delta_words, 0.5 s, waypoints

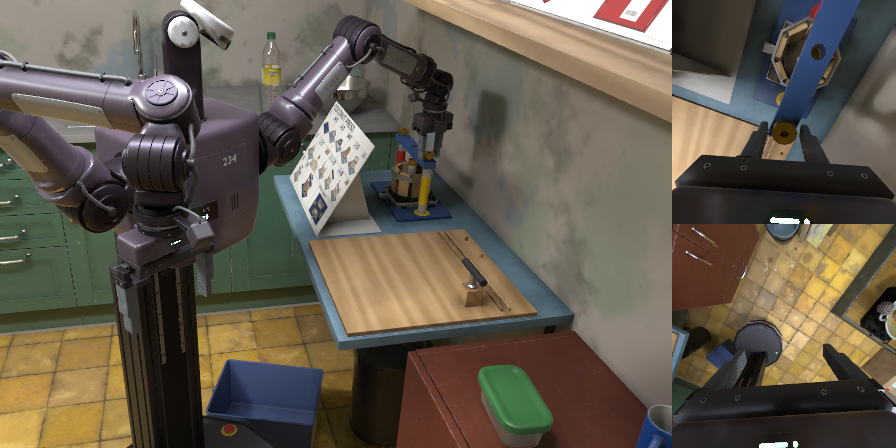R -204 503 718, 0 100 0, -64 0 -77, 110. L 298 637 1709, 0 100 0, 86 0 52, 45. Base. Camera 842, 2 46 89, 100 -5 0

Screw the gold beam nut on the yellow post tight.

R right 0 L right 0 cw 7 close 24 B500500500
